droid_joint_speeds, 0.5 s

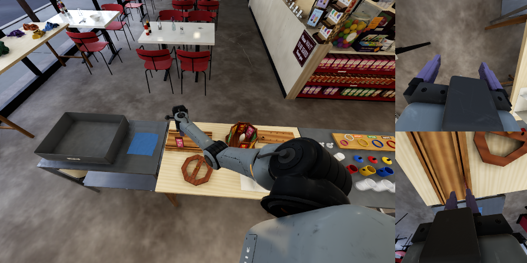R joints 30 14 27 51 21 -84 110, 515 -544 197, 0 0 -100, -33 94 0, 24. L joints -27 16 -20 135 -4 -95 29, 277 169 290, 18 0 -98, 0 -100 0, 94. Torso joints 699. Base. Head -66 55. Camera 190 -66 1022, 24 -52 -82, -91 -41 0

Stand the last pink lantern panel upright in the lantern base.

[0.16, 0.01, 0.00, -0.45, -0.18, 0.32, 0.17, 0.75, 0.00, 0.00, 0.00, 0.00, 0.00, 0.00, 0.00, 0.00, 0.000, 0.000, 0.000, 0.000, 0.00, 0.00]
